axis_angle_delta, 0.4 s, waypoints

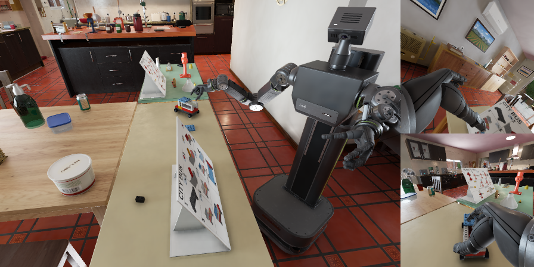R 378 -623 915, 68 -18 -71, -12 -98 14, 36, tips 12 6 105, 12 73 105, 5 37 62, -8 34 55, -18 33 50. L 515 232 1096, 81 -55 -23, -56 -83 1, 81, tips 13 10 103, 18 -89 104, 3 -89 105, -11 -90 102, -24 -88 86. Base. Camera 1058 364 1425, -49 -67 -55, -80 60 -1

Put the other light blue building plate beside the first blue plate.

right position: 4.0 7.8 -1.3; rotation: 0.00 -0.47 -0.88 14.2; gripper: 3.7; thumb: 0.0 0.0 0.0; index: 0.0 0.0 0.0; middle: 0.0 0.0 0.0; ring: 0.0 0.0 0.0; little: 0.1 0.0 -0.1
left position: 0.0 0.1 0.0
base: 0.0 0.0 0.0
